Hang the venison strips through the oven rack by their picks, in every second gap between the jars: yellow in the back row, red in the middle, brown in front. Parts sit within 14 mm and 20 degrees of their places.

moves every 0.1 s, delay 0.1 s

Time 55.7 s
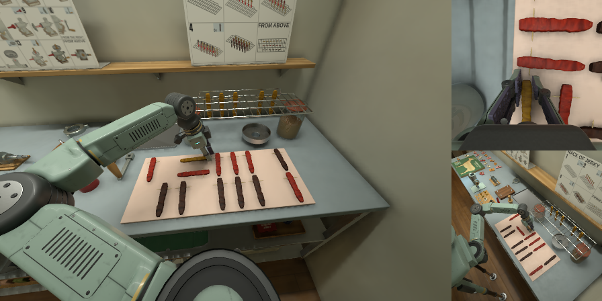C544 R483609364526596512516508402020e416559283 E494543

hold
R501495494501502500500
R502486485502506501500e497497490
R505477474505516504500e496496486
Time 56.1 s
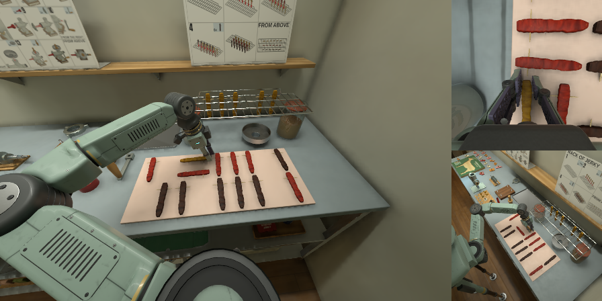C544 R483608363526596513514509401019e416558282 E494543

R510472465509530508500
R512473464511539510500
R512477468512545512500
R510483475512548513500
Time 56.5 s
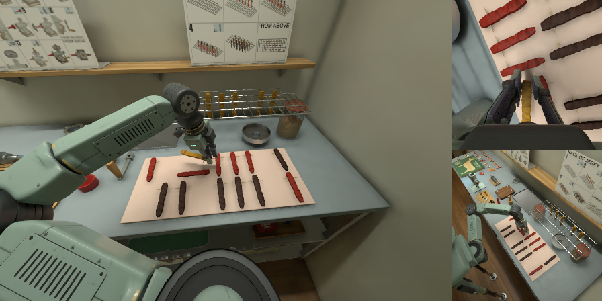C544 R487596348521596516467523409019e414556275 E494543

R508486480511548514500
R507487485510548514500e500507507
R507487489510547515500e501507510
R507487493510546515500e503503511
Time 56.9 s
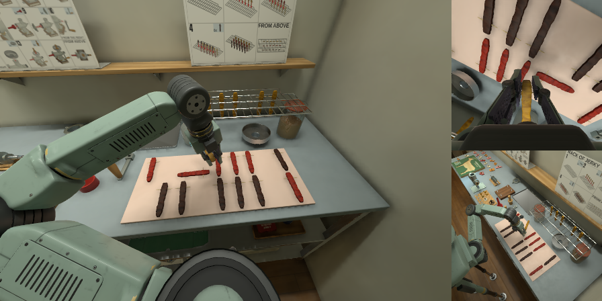C544 R491590340514597521411522460019e414558275 E494543

R507486495509546516500e504501513
R507485499509547517500e506493511
R507484503508547518500e506483506
R509481506508547519500e508484511
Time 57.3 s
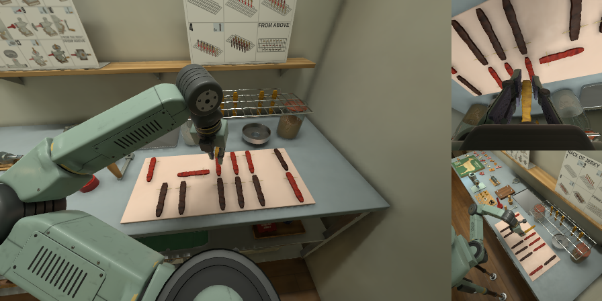C544 R494583339507596528404498529019e415557279 E494543

R510480510508546519500e510489517
R512479514507545520500e512479512
R514477516507546522500e515476514
R517475518507545522500e517482520
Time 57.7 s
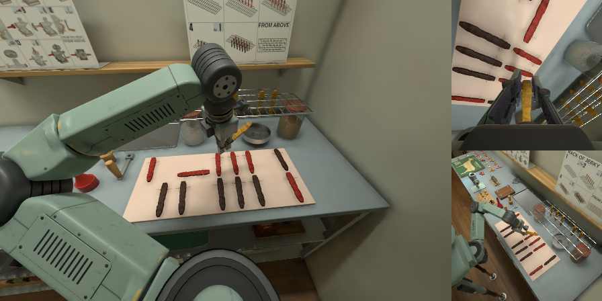C544 R498574344501593536450469581019e420549284 E494543

R519475522506544522500e519487525
R522473525506545524500e523486527
R524472526507543525500e525485526
R526471528507542526500
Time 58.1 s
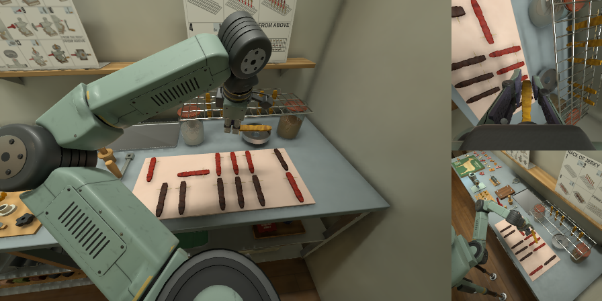C544 R507563353497589546524456587019e429542295 E494543

R529471531506542527500e531486527
R531471535506541528500e534488528
R533471539507539528500
R531472542507534526500
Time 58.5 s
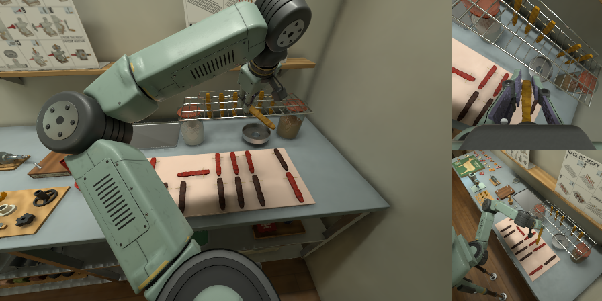C544 R520550368493582557584473548019e443536307 E494543

R525477541506527521500e531489515
R519482538505519516500e526502519
R512489530504511509500e519508518
R506495519503505504500
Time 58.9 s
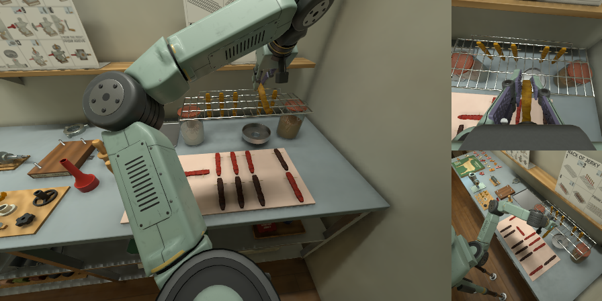C544 R531541384492576565599498514019e457531315 E494543

R501499508
R500500502501501500500
hold
hold
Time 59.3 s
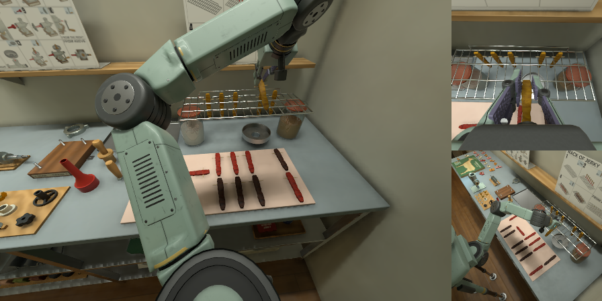C544 R532540388493574567599500511019e459532317 E494543

hold
R499498510506499502500
R498496520512499504500e501506505
R497495526516498504500e501513509
R497495529518498504500e500513508
